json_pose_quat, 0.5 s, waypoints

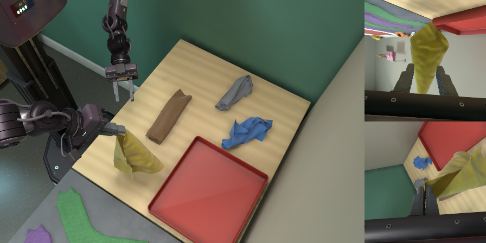R 486 -131 1202, 48 56 -68, -40 -55 -73, 2. L 336 47 1001, 63 -73 -26, 76 65 1, 39. Base. Camera 817 -381 1957, -24 42 -88, 85 53 2
{"right": {"position": [0.486, -0.131, 1.202], "rotation": [0.372, -0.868, 0.294, -0.148], "gripper": 0.002}, "left": {"position": [0.336, 0.047, 1.001], "rotation": [0.554, 0.332, 0.722, -0.250], "gripper": 0.039}, "base": [0.000, 0.000, 0.000]}

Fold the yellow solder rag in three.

{"right": {"position": [0.488, -0.130, 1.209], "rotation": [0.378, -0.868, 0.284, -0.152]}, "left": {"position": [0.338, 0.045, 1.003], "rotation": [0.555, 0.329, 0.722, -0.250]}}
